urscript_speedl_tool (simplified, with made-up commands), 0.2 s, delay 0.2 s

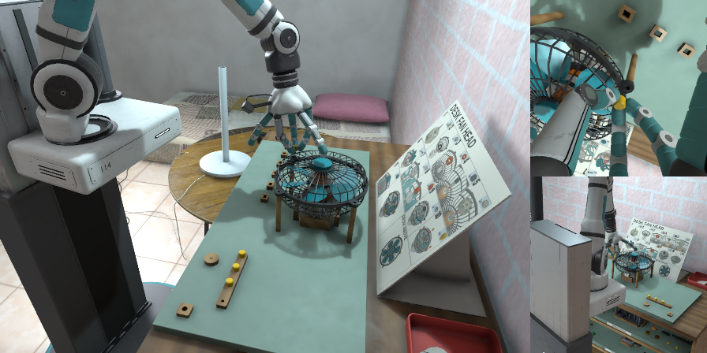R 72 407 811, 16 97 -16, 66 1 75, 9, tips 0 -11 146, 112 -36 129, 7 12 148, -8 10 147, -110 -36 130. Base. Camera 567, 0 52 85, 100 0 0

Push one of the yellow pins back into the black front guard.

speedl(in_tool([-0.058, -0.097, -0.113, 0.05, 0.07, 0.42]), a=5)
rq_move(255)
set_thumb([0.000, 0.000, 0.000])
set_index([0.000, 0.000, 0.000])
set_middle([0.000, 0.000, 0.000])
set_ring([0.000, 0.000, 0.000])
set_little([0.000, 0.000, 0.000])
set_base([0.000, 0.000, 0.00])
